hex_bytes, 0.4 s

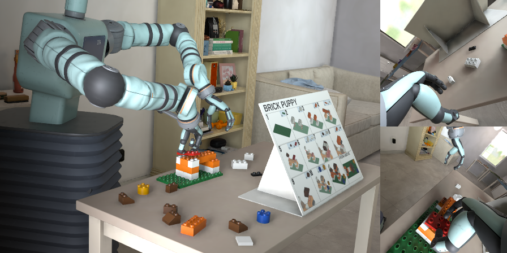R 11 390 1383, -19 98 6, 65 8 76, 16, tips 14 19 91, 14 59 92, 6 37 53. L 118 365 1659, 0 100 0, -97 0 25, 46, tips 12 -10 104, 17 -68 105, 3 -68 105. Base. Camera 467, 1 22 98, 100 -5 0

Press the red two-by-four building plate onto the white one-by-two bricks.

81280D81472C9A6826FC78008008008008008008008008008008008008008008006EB800800800800800800800800800800800800
